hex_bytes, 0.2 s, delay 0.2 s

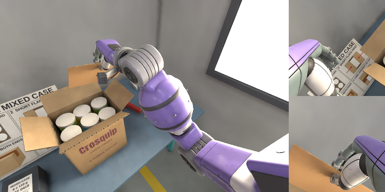R -149 225 408, -49 76 44, -36 -63 69, 0, tips 15 39 123, 24 52 125, 7 53 125, -10 43 56. L -444 193 211, 0 100 0, 30 0 -95, 72, tips 15 -3 125, 24 -91 126, 6 -90 125, -10 -40 66. Base. Head -25 42. Camera 676, 0 67 74, 100 0 0

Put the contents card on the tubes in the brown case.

99675E8C078F78576DFFF800800800800800800800800800800800800800800800800800800404800800800800800800800800800800800800800800800800800
